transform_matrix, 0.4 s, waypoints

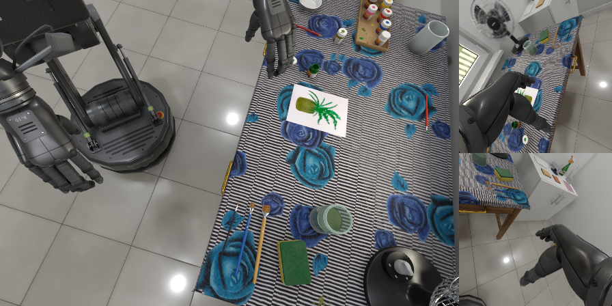R 475 24 906, 0 0 -100, 100 0 0, 96, tips 15 -12 123, 21 106 124, 4 106 125, -13 107 122, -28 104 102. L 421 465 913, 0 0 -100, -100 0 0, 96, tips 15 12 123, 21 -106 124, 4 -106 125, -13 -107 122, -28 -104 102. Camera 713 186 1340, -24 21 -95, 48 88 7
right matrix: 0.000 1.000 -0.001 0.475 1.000 0.000 -0.001 0.024 -0.001 -0.001 -1.000 0.906; gripper: 0.096; thumb: 0.015 -0.012 0.123; index: 0.021 0.106 0.124; middle: 0.004 0.106 0.125; ring: -0.013 0.107 0.122; little: -0.028 0.104 0.102
left matrix: 0.000 -1.000 -0.001 0.421 -1.000 0.000 -0.001 0.465 0.001 0.001 -1.000 0.913; gripper: 0.096; thumb: 0.015 0.012 0.123; index: 0.021 -0.106 0.124; middle: 0.004 -0.106 0.125; ring: -0.013 -0.107 0.122; little: -0.028 -0.104 0.102

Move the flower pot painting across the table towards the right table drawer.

right matrix: 0.000 1.000 -0.001 0.476 1.000 0.000 -0.001 0.024 -0.001 -0.001 -1.000 0.893
left matrix: -0.001 -1.000 -0.010 0.422 -1.000 0.001 -0.002 0.465 0.002 0.010 -1.000 0.900
